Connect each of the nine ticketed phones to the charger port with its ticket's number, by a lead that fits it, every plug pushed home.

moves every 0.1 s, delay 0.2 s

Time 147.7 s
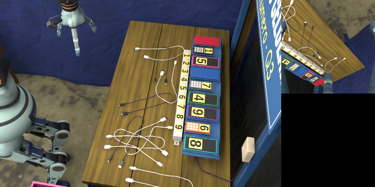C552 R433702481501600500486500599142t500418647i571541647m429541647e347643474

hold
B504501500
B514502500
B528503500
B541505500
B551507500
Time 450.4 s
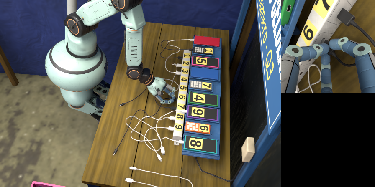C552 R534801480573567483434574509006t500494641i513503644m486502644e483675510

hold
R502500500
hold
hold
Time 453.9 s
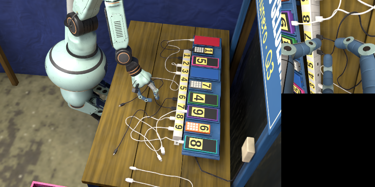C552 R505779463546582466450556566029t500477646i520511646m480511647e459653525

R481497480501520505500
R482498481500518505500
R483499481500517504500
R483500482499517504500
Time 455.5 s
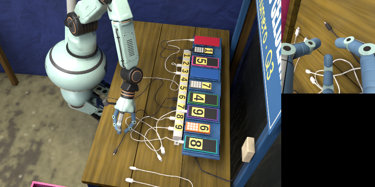C552 R470790422475573436526568568029t500477646i520511646m481512647e471669503

R497509494
hold
R500500500499500500500
hold
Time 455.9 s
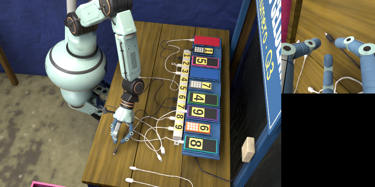C552 R468794419471571436529570565029t500477646i520511646m481512647e473674498

hold
R499506494500501500500m500499500
R499512488500502500500t500503499i496498498m504497498
R499515487501502500500t500502500i498499500m501499500
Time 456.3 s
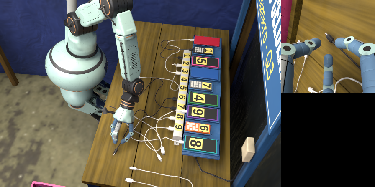C552 R468795418471570435529571564029t500477646i520511646m481512647e473675497

R499514489500502500500t500502499i497498499m504498499
R498513490t500505498i494497497m507496497
R497511492t500501500i499500500m501499500
R497508494t500503500i497498499m503498499
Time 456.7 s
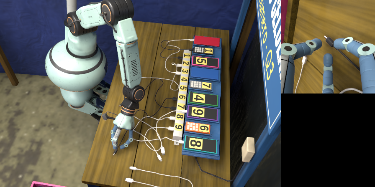C552 R468801413469571436531571563023t500480646i517509646m483510646e474681492

R498505496t500504499i495497498m505497498
Rt500498501i503503502m496503502
R500502499i505504503m494505503
Ri507506504m492506504
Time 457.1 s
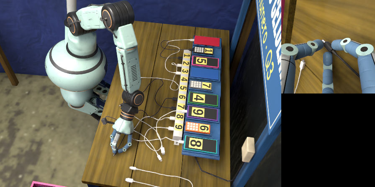C552 R467804411469571436531571563013t500484645i513506644m488506644e474683490

Ri507506504m492507504
R500502500t500504500i501502503m499502503
Ri499501502m501501502
R500503500t500504500i498500501m503500501
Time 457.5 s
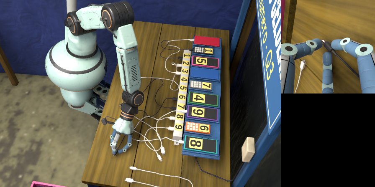C552 R467803411469570436531571563017t500482646i514507646m485506646e474683490

R500504499t500504501i496500501m504500501
Rt500504501i496500501m504500501
R499503500t500505500i500503501m500503501
Rt500502499i497502499m503502499
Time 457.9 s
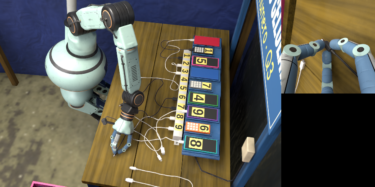C552 R467804411469570436531571563010t500486647i513504646m488504646e474684490

R499503499t500504497i493500497m507500497
Rt500506496i490498495m511498495
Rt500505497
hold
R500502500t500503499i491499496
hold
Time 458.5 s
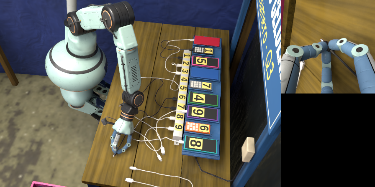C552 R467804411469570436531571563006t500490645i512503645m489502645e474684490

R500501500t500504498i489498495m512498495
R500495500t500506497i487497494m514497493
R500486500500499499500i486497493
R501475501502495498500t500504498i486496493m514496493
R504467503504490498500m514496492
R510465506506485499500
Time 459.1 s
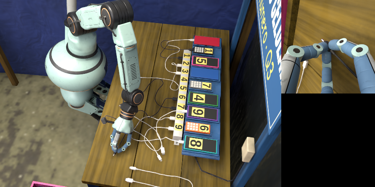C552 R467796411474572436529569566005t500492644i511503645m489503646e472679493

R516468508507481499500m515496492
R521478510507480499500
R523489512507480500500
R523496511507481500500i485497492
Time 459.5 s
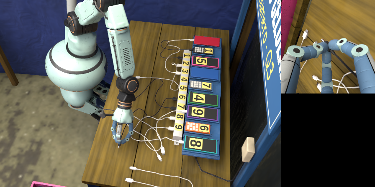C552 R474785414490578438512563577005t500492644i511503645m489503645e465667502

R522499510506482500500
R521500510505482499500
R520500510504482499500t500502498
R518500509504483499500t500502499
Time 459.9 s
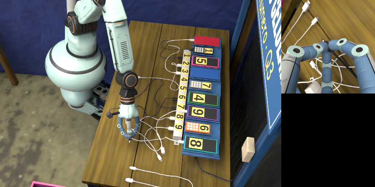C552 R486785420508583445487555582005t500492644i511503645m489503645e464664505

R518499509503482499500
R519499509502482499500m515497492
R519500509502482498500
R520500509501481497500
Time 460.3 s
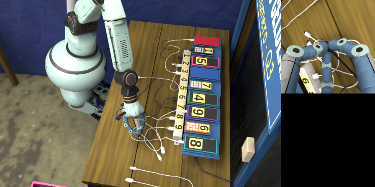C552 R494785424522585453466552578005t500491644i511503645m489503645e463664505

R521499510501481497500
R522499511500480497500m516497492
R524500511499478496500i484497492
R527501512498476495500
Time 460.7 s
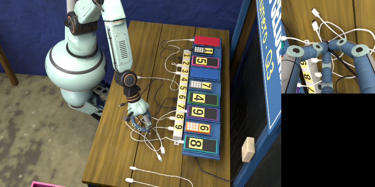C552 R504784429539584462446554565005t500491644i511503645m489503645e463664504

R529501512497476494500i485498492
R532502509496475493500t500502499
R534503505495475493500
R534505502494478493500
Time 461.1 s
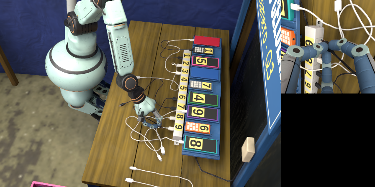C552 R516785433555579474432560542005t500491644i511503645m489503645e465667501

R532505499494482493500
R527504497495487494500
R520503497497492496500i484498492
R510502498
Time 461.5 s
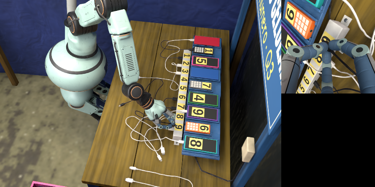C552 R532786433568572485430570516005t500491644i511503645m489503645e469675495

R503501499499499499500
R500500500
Rt500501499
R500500500500500499500
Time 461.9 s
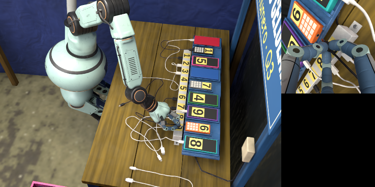C552 R533787433569571486431571514005t500491644i511503645m489503645e470676494

R501500499500500498500t500501500
R502499499500500497500m517498491
R502499499500499496500
R502500499499499497500
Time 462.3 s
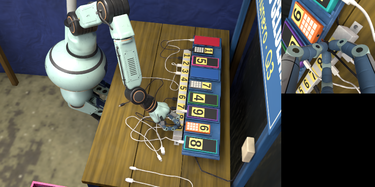C552 R534787432571569486433573514005t500491645i511503645m489503645e470677493

R502500499499500497500
R502499500500500497500
hold
R500500499
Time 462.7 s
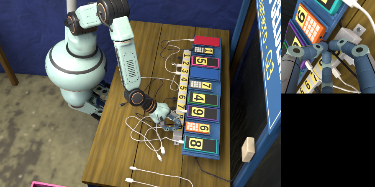C552 R535786432575565486436576513005t500491645i511503645m489503645e470678492

hold
hold
R499499500499501499500
R498499500499501498500
R498499500499502498500
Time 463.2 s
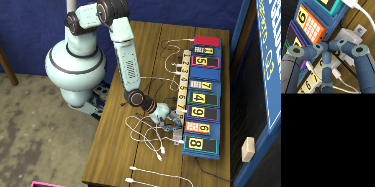C552 R535786432575565485437576512005t500491645i511503645m489503645e470678492

R499500500499502498500
hold
hold
R502501500
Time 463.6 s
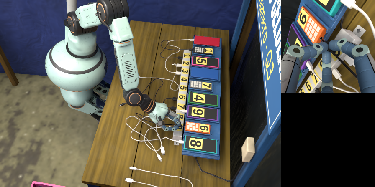C552 R534786432576562483439578513005t500491645i511503645m489503645e470678492

R503502500501500499500
R504501500m518497491
R504500499
R504500500
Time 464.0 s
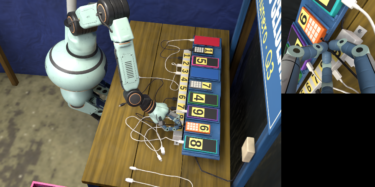C552 R535786432577562483440579513005t500491645i511503645m489503645e470678492

R504501500
Rm518497490
Ri483497491
hold
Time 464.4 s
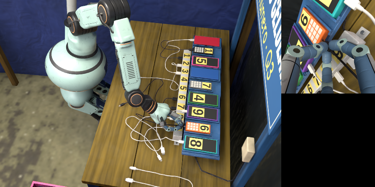C552 R536786432577562483440579513005t500492645i511504645m489503645e471679492

hold
R503500500t500506497i476494486m524494485
R504500500t500508495i474492482m527492481
R505500499i473492482m527491481
R506500499
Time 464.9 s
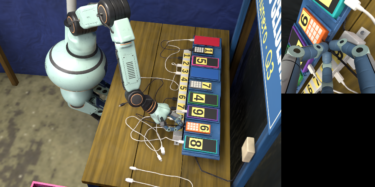C552 R537786432577562483440579514003t500493644i511504645m490504645e471679492

R508501499t500505497i474492483m527492482
R509501499t500505498
R511501499
R512501499t500510494i478489486m522489486
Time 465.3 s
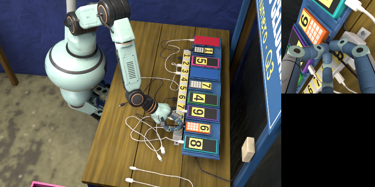C552 R537786431577562483439578514003t500495643i511505645m490505645e471679492

R512501498m522488485
hold
hold
R512502499t500511493i475486482m526486482
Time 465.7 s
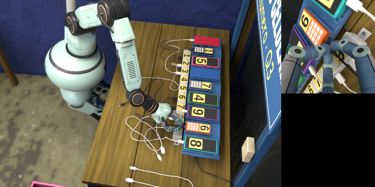C552 R537786431576562483439578514002t500496642i511506645m490506645e471679492

Rt500512491i472484479m528484479
R513502499t500513491m528484478
R514502498
R514502498
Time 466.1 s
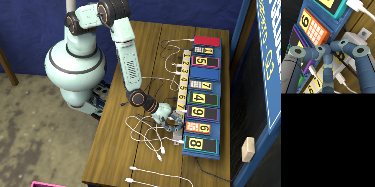C552 R538786431576562483439578514001t500498641i510506645m490506645e471679492

hold
hold
R514503498t500513491i470482476m531482475
R515503498i469482475
R516503498m531482474
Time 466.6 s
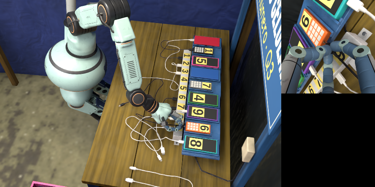C552 R538786431576562483439578514001t500498640i510507645m490506645e471679492

R517503498
hold
hold
hold
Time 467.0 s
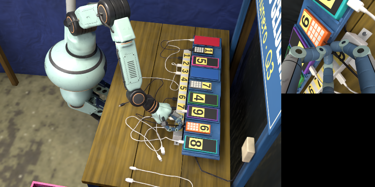C552 R538786431576563483439578514001t500499640i510507645m490507645e472679492

hold
hold
R517503498
hold
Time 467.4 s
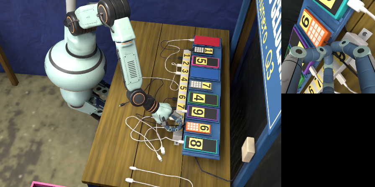C552 R538786431576563483439578514001t500500640i510508645m490507645e472679492

hold
R516502498
R516501497
hold
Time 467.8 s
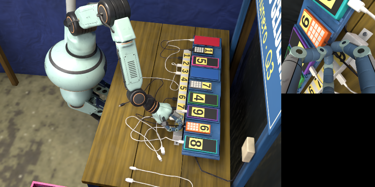C552 R538786431576563483439578514001t500501639i510508645m490507645e472679492

hold
hold
R513503498t500508494i471481477m529482477
R510503499t500504497i476484482m525485482
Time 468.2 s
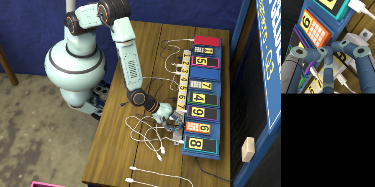C552 R538786431576563483439578514001t500501639i510508645m490507645e472679492

R508503499t500502499i479486486m522487486
R506502499t500501500i481488489m520489488
R504502500t500500501i483490490m518490489
R502502500i484491491m517491490
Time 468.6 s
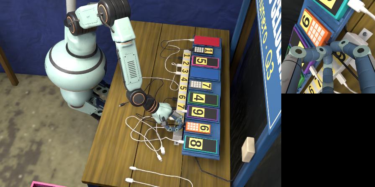C552 R538786431576562483439578514001t500499640i511506645m489505645e471679492

R500502500t500501500i485492492m516493492
R496501500i486495493m515496493
R494500501t500502498
R493500501i486496493
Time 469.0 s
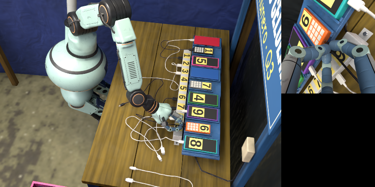C552 R538786432577562483440579513002t500496642i511504645m489503646e471679492

R493500501i487496493m514497493
R494500501t500502499
R496499500
hold
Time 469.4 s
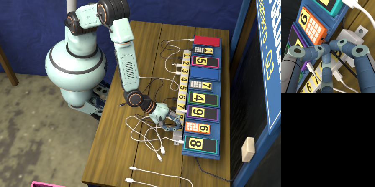C552 R535787432577562483440579513002t500496642i511504646m489503646e470678492

R500500500
hold
Rm513497494
R502500499500499502500
R503499499500497503500i488496494
R504499499500497503500
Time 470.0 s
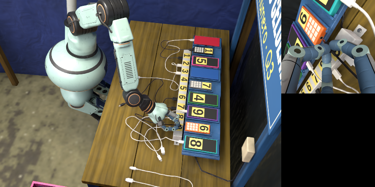C552 R534786432576563484439578513002t500496642i511504646m489503646e470678492

R503499499500498503500
R503499499
R503500499500499500500
R504500499
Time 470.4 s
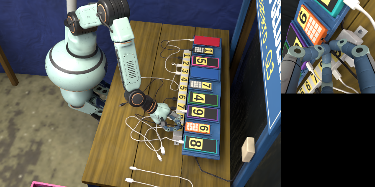C552 R536786431574566486435576511002t500496642i511504646m489503646e470678492

R504500499
R503500500
hold
hold
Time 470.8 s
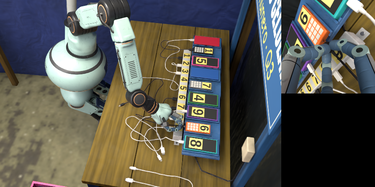C552 R537786431575565487436576511002t500496642i511504646m489503646e471679492

Rt500503498
Rt500505497i485495492m515496492
R501500500t500509494i479491487m522492487
R503500499t500510494i478491486m522491486
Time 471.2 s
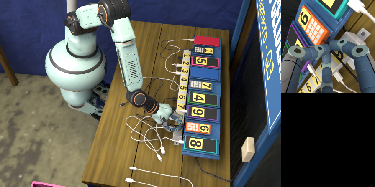C552 R537786431575565487436576511002t500496641i511504646m489503646e471679492

R504500499m523491485
R504500499
R504500499
R505500499
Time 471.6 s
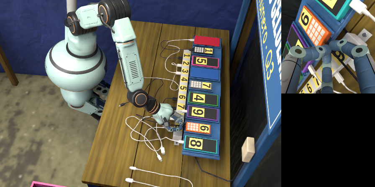C552 R539786431575565487435576510001t500498641i511504645m489503646e471679492

R506500498
R506500498
Rt500507495i478490485
hold
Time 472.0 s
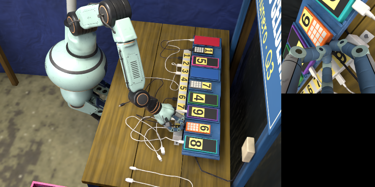C552 R540786431574566487435576511000t500499640i510505645m489504646e472680492

hold
R505500498t500509494i475487482m527488481
Rt500510492i474487480m528488479
R506501498t500510493i473487480m528487479
hold
R506500499i472486478m530486477
Rt500511492i471485477m531486476
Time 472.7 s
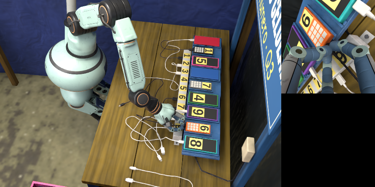C552 R540786431574566487435575511000t500500639i510505645m489504646e472680492

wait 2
R503500500t500505496i484492490m517492490
R500500501t500499500i499500500m501500500
R500500501t500498500i501501500m498501500
Rt500499500m500501500
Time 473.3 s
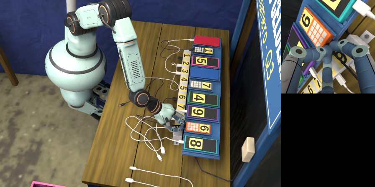C552 R540786431574565487435576511001t500499640i511505646m489504646e472679492

R500499500t500497500i501501499m499501499
R499498500t500499500i499500499m500500499
R498496500t500491503i504503500m495503500
R495494500t500486505i507504501m493505500
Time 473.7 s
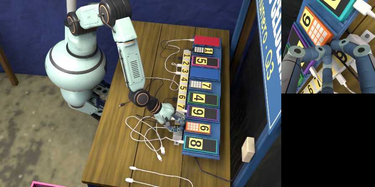C552 R540786431575565487436576510005t500497639i513507646m487506646e472679492

R490492498501502501500t500485506i507504501m494506501
R485491496501505502500t500489504m497504501
R481493492502510503500t500493502
R478497488504515505500t500496501
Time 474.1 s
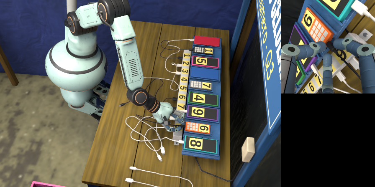C552 R535782430573566485435575513026t500481645i519511646m481511647e469676494

R476502485505519507500
R475504483505523508500
R476506482505524508500
R478508481504524507500
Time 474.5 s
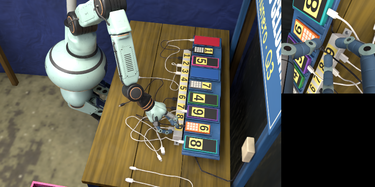C552 R525783424561574471436567537029t500478646i520511646m480512647e467672496

R480509481502523506500
R482510482502522505500
R483512482501520504500
R485513482500517504500
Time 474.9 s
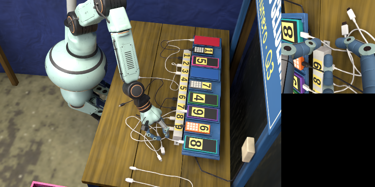C552 R516786416544579458446561558029t500478646i520511646m480512647e468672497

R490514485500511503500
R496512489500506501500
R499508494500503501500
hold
